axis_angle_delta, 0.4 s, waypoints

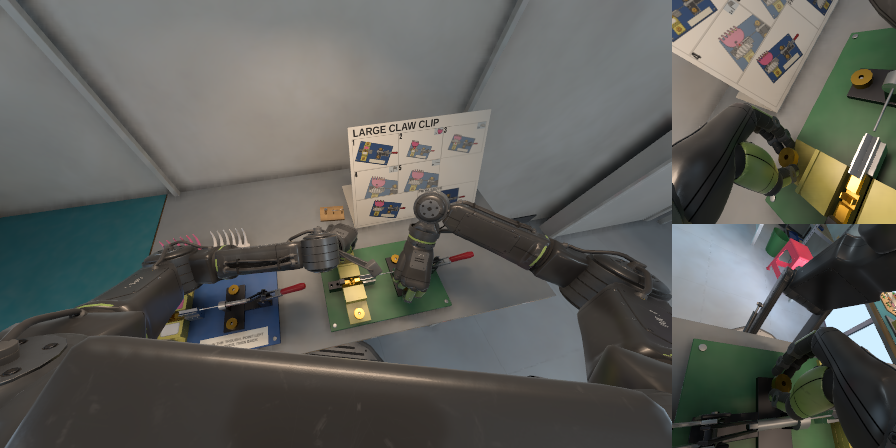R 295 -167 46, -2 0 -100, -98 18 2, 17, tips 15 29 124, 24 58 126, 6 64 126, -10 43 56, -22 42 51. L 375 4 47, 1 0 -100, -95 31 -1, 19, tips 15 -30 124, 24 -63 125, 6 -64 125, -10 -43 56, -22 -41 51. Base. Head 5 56. Camera 93 5 612, 55 5 -83, 9 -100 0

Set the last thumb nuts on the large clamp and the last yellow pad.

right position: 0.0 0.0 -0.6; rotation: 0.52 -0.63 -0.57 0.9; gripper: 0.3; thumb: 0.0 0.9 -0.2; index: -0.1 -0.2 -0.1; middle: 0.0 -0.7 -0.3; ring: 0.0 0.0 0.0; little: 0.1 -0.1 0.1
left position: -0.1 0.0 -0.5; rotation: 0.67 0.74 -0.05 0.7; gripper: 0.4; thumb: 0.1 -1.0 -0.3; index: -0.1 0.5 -0.2; middle: 0.0 0.3 -0.2; ring: 0.0 0.1 0.0; little: 0.0 0.0 0.0
base: 0.0 0.0 0.0
